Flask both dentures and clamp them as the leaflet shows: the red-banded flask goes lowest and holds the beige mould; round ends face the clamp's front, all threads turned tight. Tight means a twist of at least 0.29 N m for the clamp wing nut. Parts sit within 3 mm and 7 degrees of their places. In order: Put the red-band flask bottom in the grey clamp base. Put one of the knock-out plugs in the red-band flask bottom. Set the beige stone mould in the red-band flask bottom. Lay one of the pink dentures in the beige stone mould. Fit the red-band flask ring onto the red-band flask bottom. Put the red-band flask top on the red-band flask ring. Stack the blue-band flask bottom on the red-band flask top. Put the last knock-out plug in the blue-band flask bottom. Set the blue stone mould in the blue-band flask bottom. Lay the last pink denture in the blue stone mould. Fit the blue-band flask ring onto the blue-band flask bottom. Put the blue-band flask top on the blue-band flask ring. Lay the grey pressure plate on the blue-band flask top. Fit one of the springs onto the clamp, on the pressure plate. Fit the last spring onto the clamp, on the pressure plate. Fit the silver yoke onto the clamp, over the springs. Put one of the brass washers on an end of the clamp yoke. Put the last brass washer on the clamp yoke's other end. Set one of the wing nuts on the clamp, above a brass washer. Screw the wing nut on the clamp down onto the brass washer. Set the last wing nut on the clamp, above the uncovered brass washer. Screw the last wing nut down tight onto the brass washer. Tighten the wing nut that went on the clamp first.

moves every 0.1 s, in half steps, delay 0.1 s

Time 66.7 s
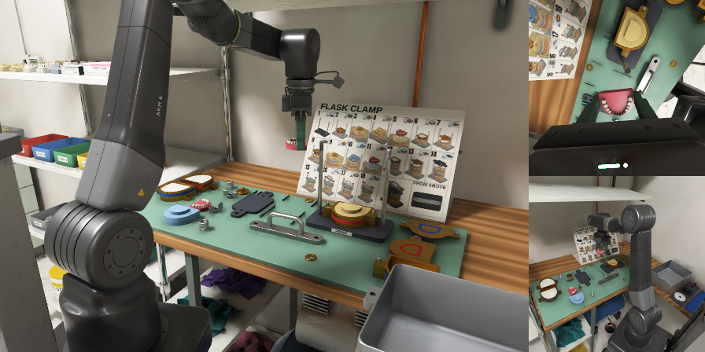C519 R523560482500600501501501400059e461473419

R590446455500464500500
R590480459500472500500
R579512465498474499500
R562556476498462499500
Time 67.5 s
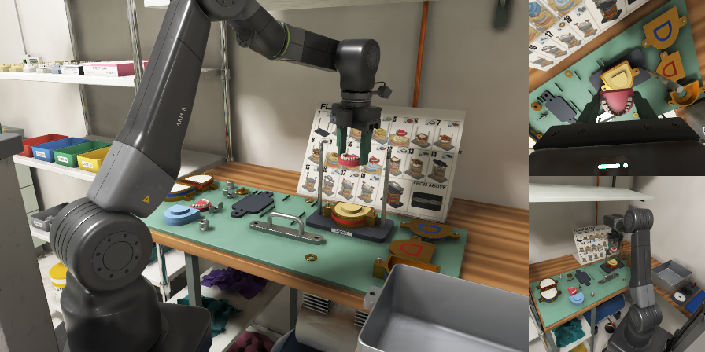C519 R552572470500600500562500422059e478480422

R503604497501446498500
R499578497500462500500
R496550498500480500500
R496522498
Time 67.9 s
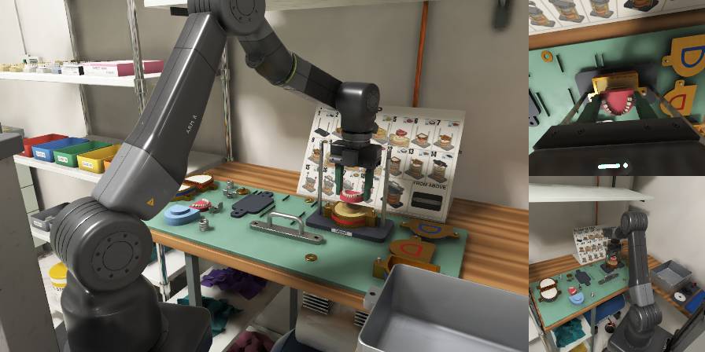C519 R553592470500600500585500447059e485486427

hold
R498498499
hold
R498498499501500498500
R497500497506500496500
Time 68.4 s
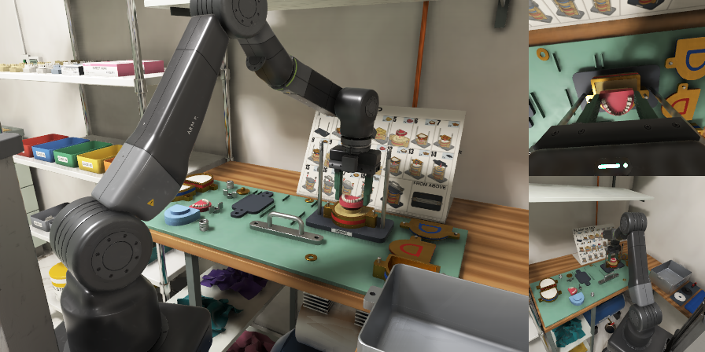C519 R553594470500600500586500449059e486487428

R496502494511502494500
R494504493511502494500
R497506497
R498506499503500499500
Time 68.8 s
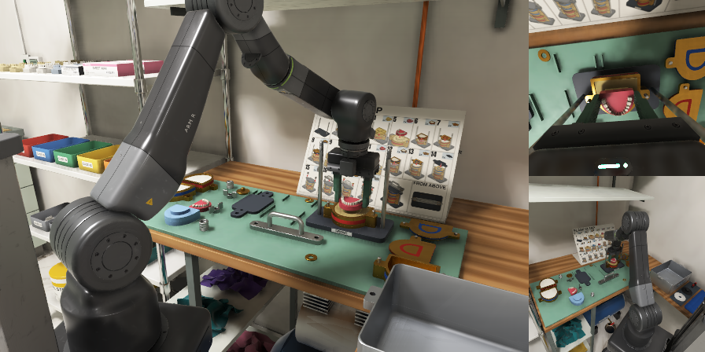C519 R552595469504600507585500448059e484485426

R499504502
R501502503497500503500
R499502502489500506500
R498506499486500507500
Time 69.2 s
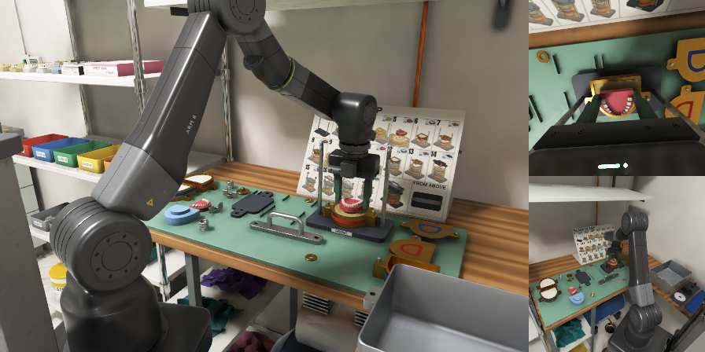C519 R553597470502600505585501448059e485486427

R496508498
R497508497
R495506496500500500500
hold
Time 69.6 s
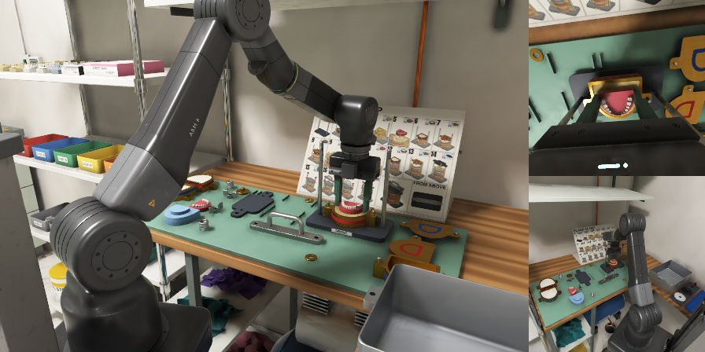C519 R553599470500600500585500448059e487488430

R496502498
hold
hold
R498498499500500500500
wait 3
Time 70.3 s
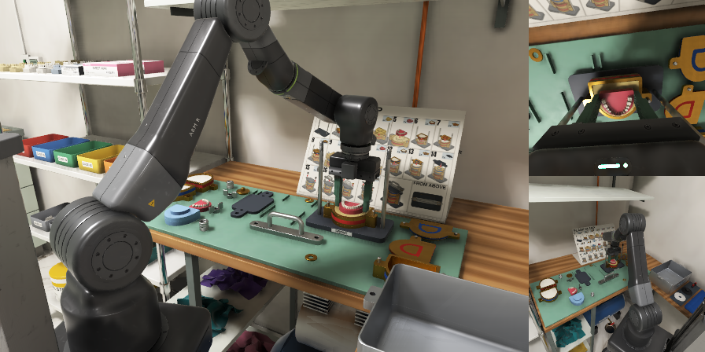C519 R553599470500600500585500448059e487488430

R496498498500500500510
hold
hold
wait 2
R499486497500494500500
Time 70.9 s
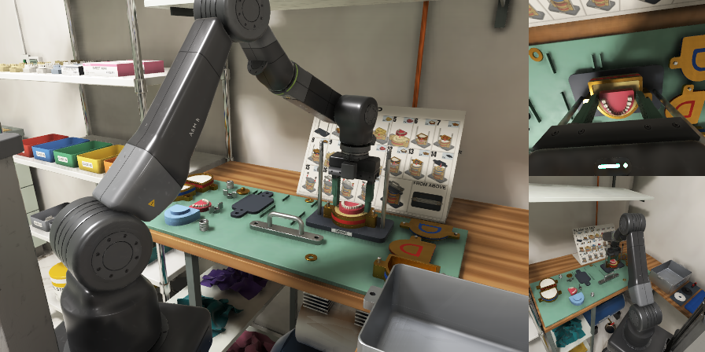C519 R552599470500600500585500448069e487488430

R498468499500484500500
R496436498501468498500
R494406500503450499500
R489390500500438500500
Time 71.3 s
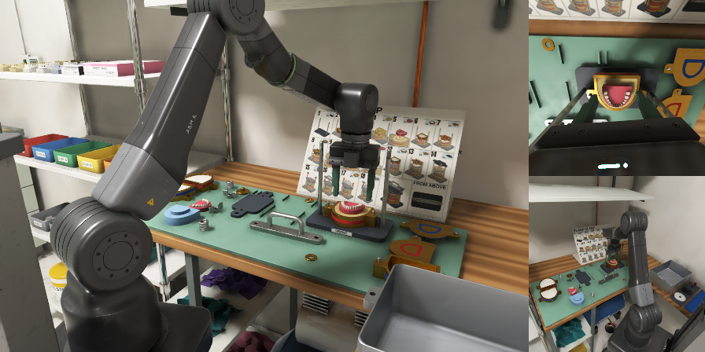C519 R552589470500600500593500464069e484486427

R484388502500430500540
R474400506500426500540
R462418508500424500540
R448448511500424500540
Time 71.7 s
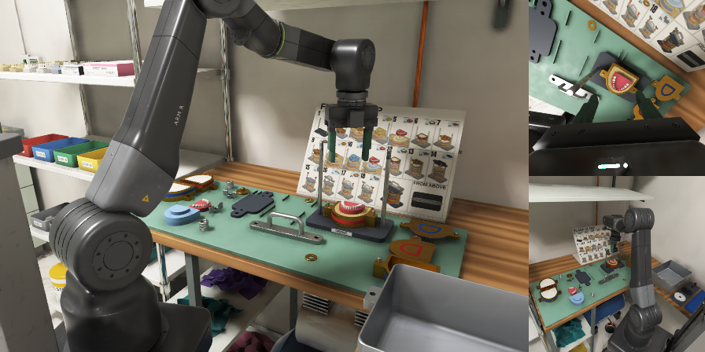C519 R548566471500600500599500517069e476479421

R435474516500424500538
R423490525498424499500
R413496533498424499500
R403502542499426502500
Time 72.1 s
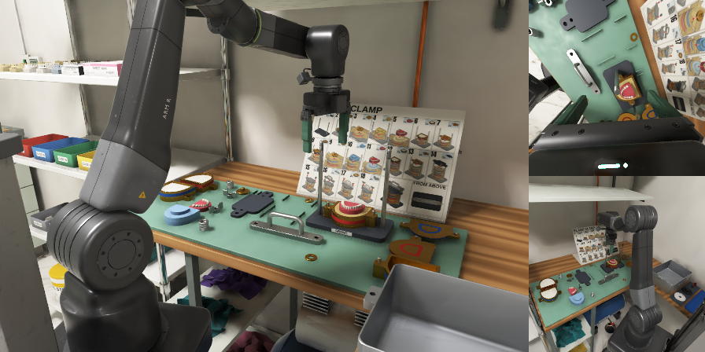C519 R533561476501600500573500568110e467474418

R397504551499428502500
R395506556500432500500
R395506561502438501500
R396508563502444501500
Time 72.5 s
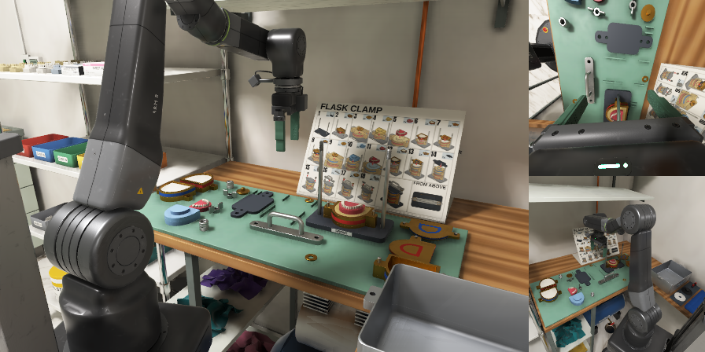C519 R511562487501600499528500596110e458472419

R400510565502450501500
R401512567500454500500
R403512568499456502500
R403512568501460503500
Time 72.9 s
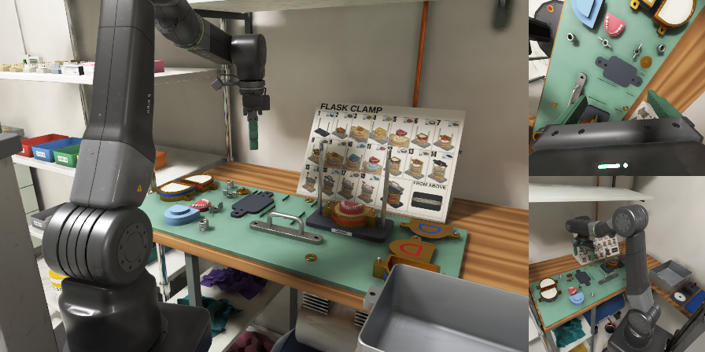C519 R489565502501600500490501599110e450473424

R405514569502462501500
R404514571502464501500
R406514572500466500500
R408518572500468500500
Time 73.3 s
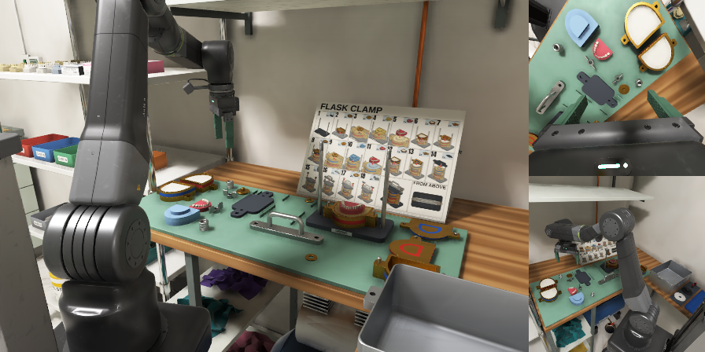C519 R468568518500600500462500592110e444477433

R408524570502466501500
R418544563501462503500
R433570552501456503500
R454592537502454501500
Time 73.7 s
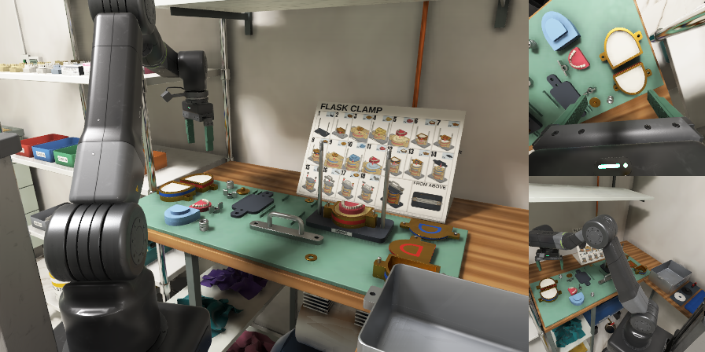C519 R449576532500600499437501578110e436484445

R474598522502454501500
R488582508502464501500
R498558499502476501500
R501530498502488501500
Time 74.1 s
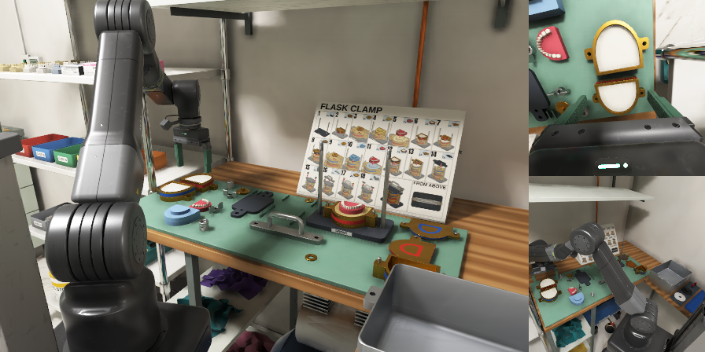C519 R443595537500600500417500556110e433492455

hold
R502500496500500500500
R502498496
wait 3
R503498497
hold
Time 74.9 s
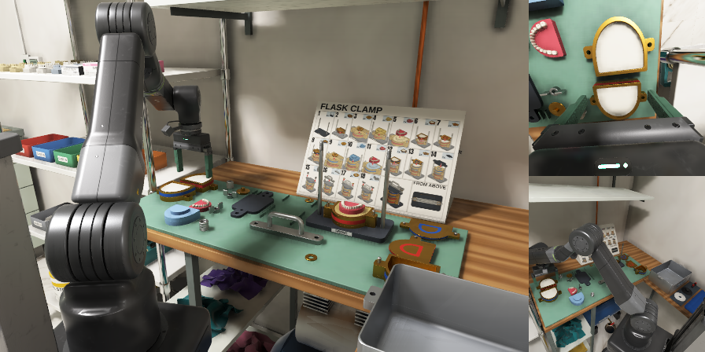C519 R444598537500600500415500553110e432494457

hold
hold
R500512500
R497526501
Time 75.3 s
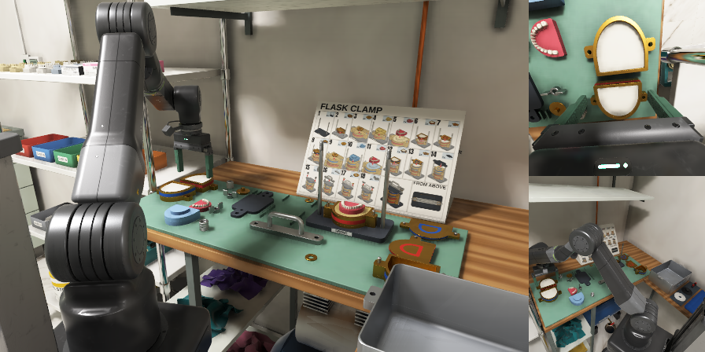C519 R444598537500600500415500553110e433494457

R497538501
R498542499
R501534498
R501522498
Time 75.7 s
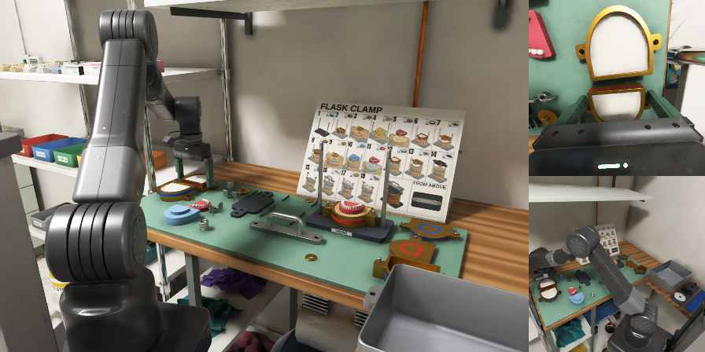C519 R443607537500600500415500553110e432497460

R502510496
R501502498
R501498498
R501498498500500500460
R501498498500500500460
R501498498500500500460
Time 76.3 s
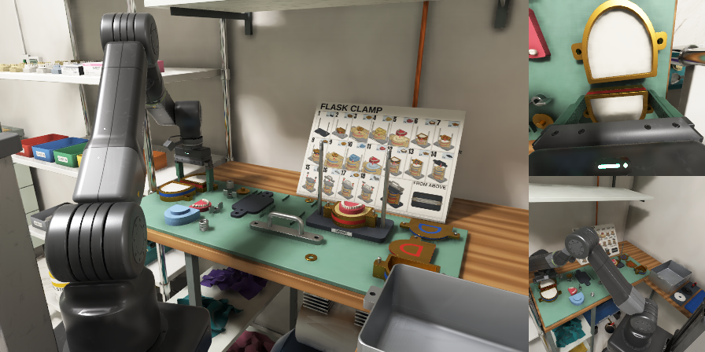C519 R444609537500600500415500553110e432498461

hold
R501498498500500500490
R499498497500500500490
R501498498500500500490
hold
R501498498
hold
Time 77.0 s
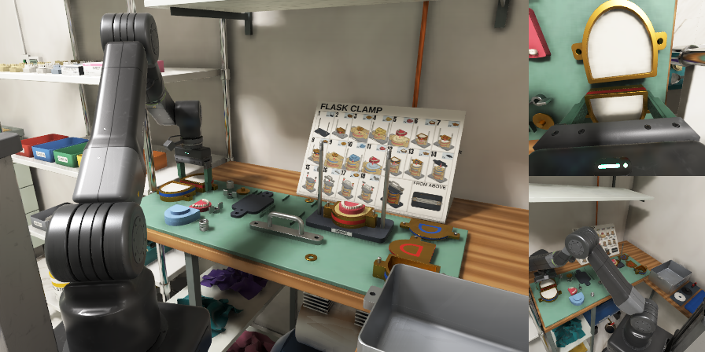C519 R443609537500600500415500553096e432498461

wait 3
R502482496
R507464494500504500500
R527450487502516501500
R553444476502528501500
R574438468500540500500
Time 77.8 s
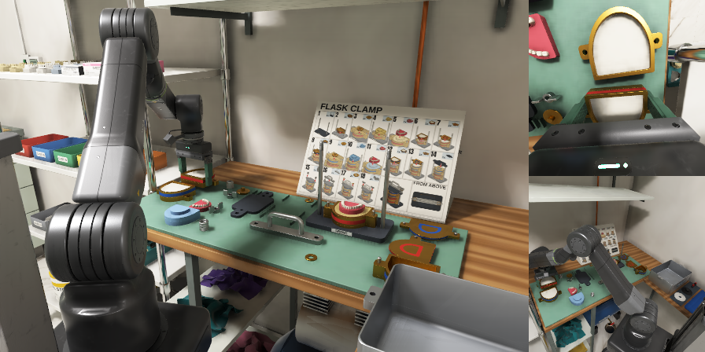C519 R446603536500600500418500557096e434495458

R587436462501548498500
R592436460501550498500
R594436456500550500500
R594436456500552500500
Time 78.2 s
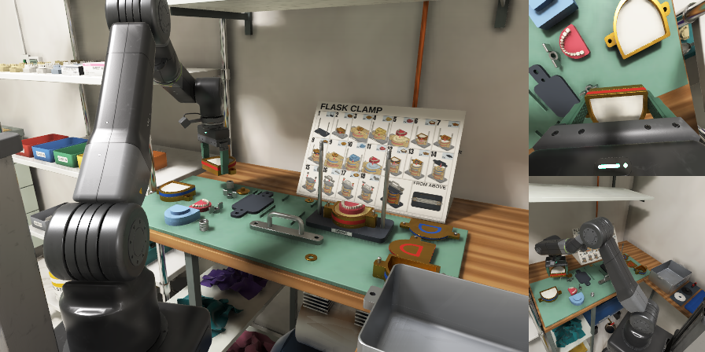C519 R464590529500600500442500581096e442488450

R594436456500550500500
R592438456499550497500
R593440454499550497500
R593440454500548500500
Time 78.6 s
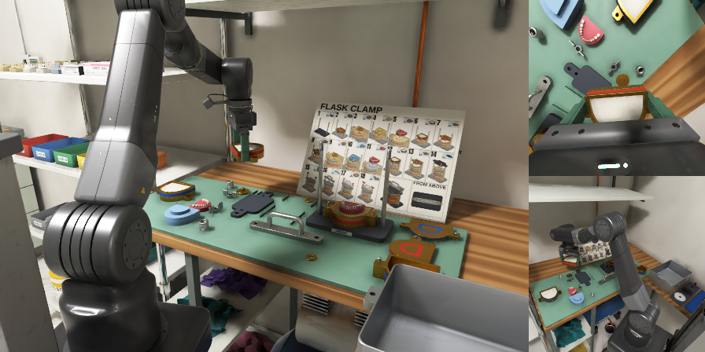C519 R484577520500600500477500597096e450482441

R593440452500546500500
R592442449501546498500
R592446449501546498500
R591448447498544499500
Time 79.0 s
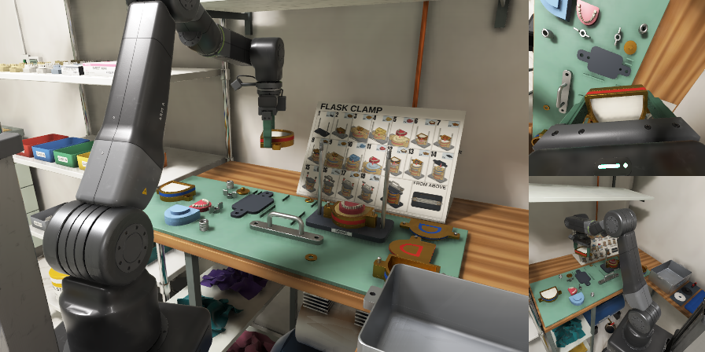C519 R505565509500600500513500599096e458479434

R592450445498544499500
R591452442501542498500
R590456438501538498500
R590464433498534499500
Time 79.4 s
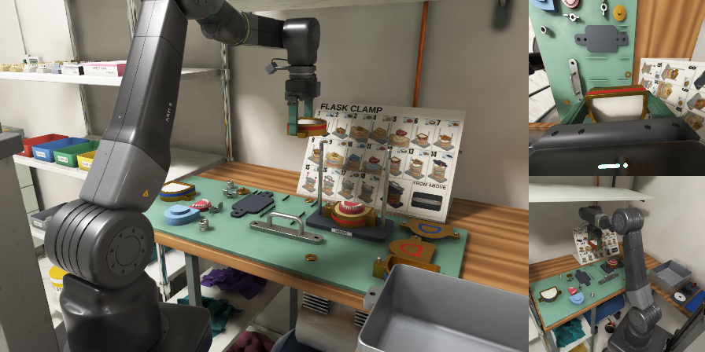C519 R526555498500600500545500589096e466479429

R587472430498530499500
R574488431500526500500
R559504436501526498500
R542532450499540497500
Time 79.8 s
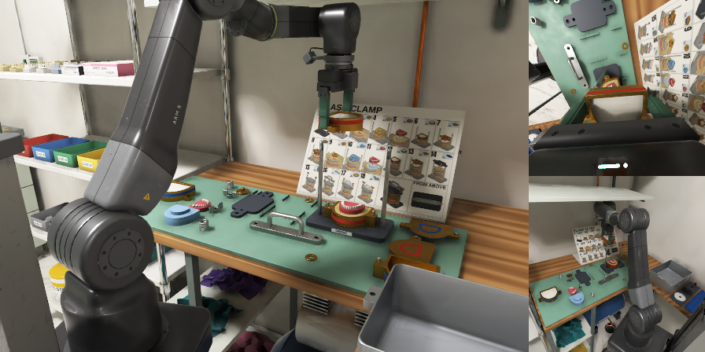C519 R545550483499600500565500576096e474479425

R528554464498556499500
R519570475500566500500
R511574483501572498500
R505572487498574499500
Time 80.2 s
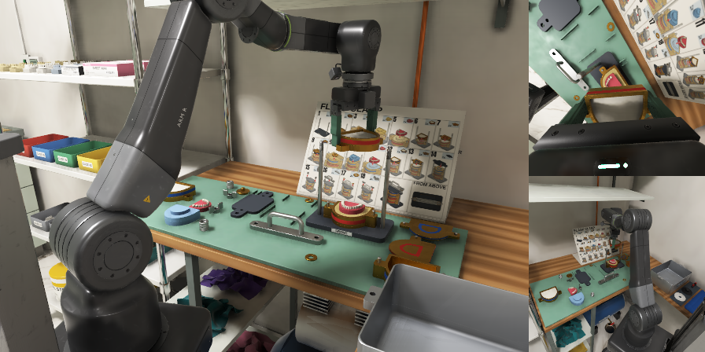C519 R553561475499600500589500545096e479481423

R502572490498574499500
R503574493500574500500
R500572494500572500500
R498564495500566500500
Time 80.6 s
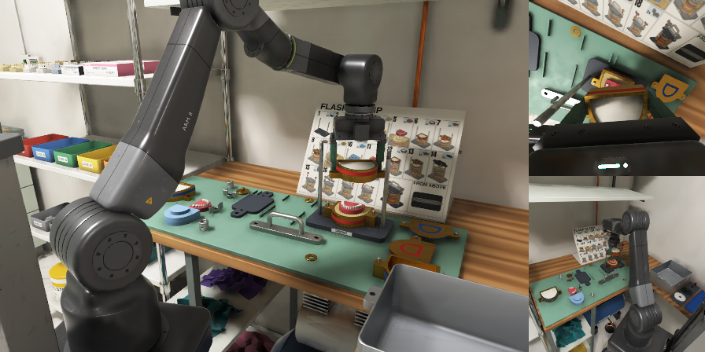C519 R554578473500600500599500490096e483484426

R496554498500554500500
R498538499500534500500
R498526499500516500500
R497510497
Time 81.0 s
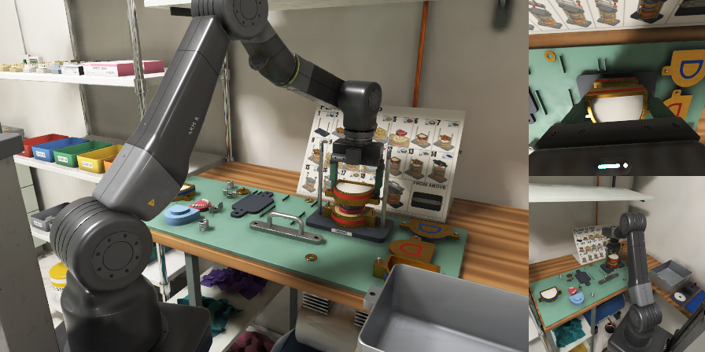C519 R555592473500600500588500452096e486488429

hold
R496494498498500499500
hold
R498496499
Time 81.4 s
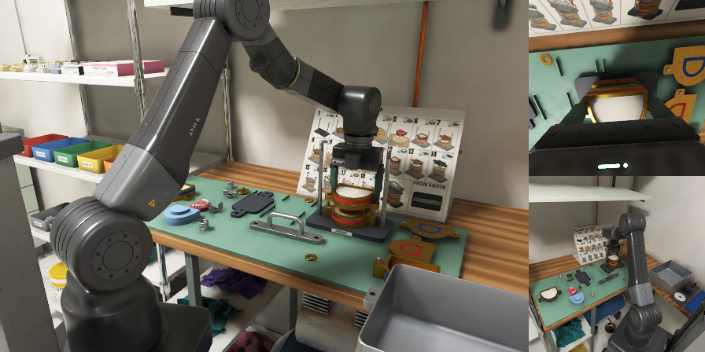C519 R555593473500600500586500450096e487488430

hold
hold
R496496498
R494496498
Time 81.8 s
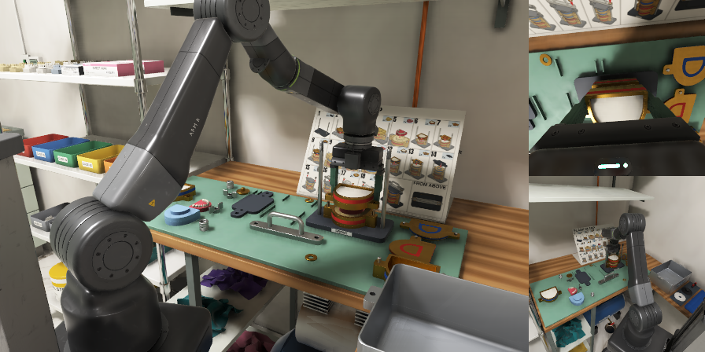C519 R555593473500600500586500450096e487488430

hold
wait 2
R498498499
R498502499502500501500
R496506498
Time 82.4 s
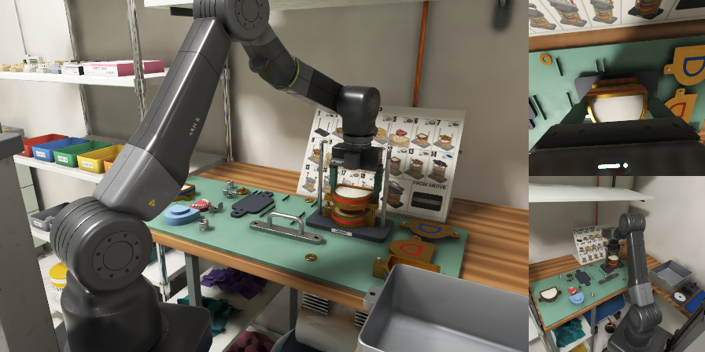C519 R554594473500600500586500450096e486488430

R496506498
R496506498
R498506499
R499508497
